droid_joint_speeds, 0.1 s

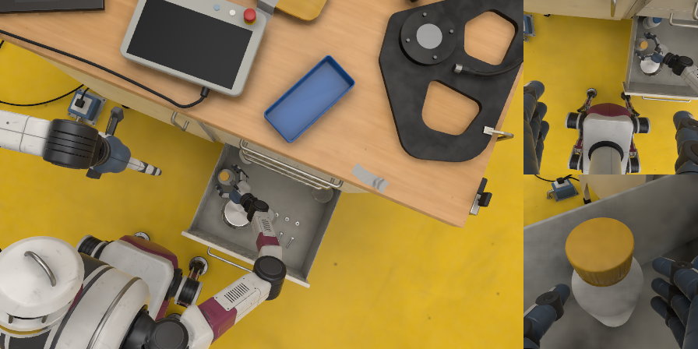R joints 77 36 80 60 6 -23 -49, 616 -157 344, 32 72 -62, 91 -41 0, 84, tips 0 -52 145, 23 50 147, 0 50 147, -23 50 147. L joints 164 19 86 99 124 93 -10, 560 16 974, 0 0 -100, 0 -100 0, 126, tips 0 76 145, 23 -74 147, 0 -74 147, -23 -74 147. Torso joints 10. Camera 603 -303 1775, 6 1 -100, 38 -92 1

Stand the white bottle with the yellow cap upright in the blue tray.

[0.00, 0.00, 0.00, 0.00, 0.00, 0.00, 0.00, 0.41, 0.000, 0.030, 0.000, 0.000, -0.026, 0.000, 0.000, -0.027, 0.000, 0.000, -0.027, 0.000, 0.00, 0.00, 0.00, 0.00, 0.00, 0.00, 0.00, 0.00, 0.000, 0.000, 0.000, 0.000, 0.000, 0.000, 0.000, 0.000, 0.000, 0.000, 0.000, 0.000, 0.000]
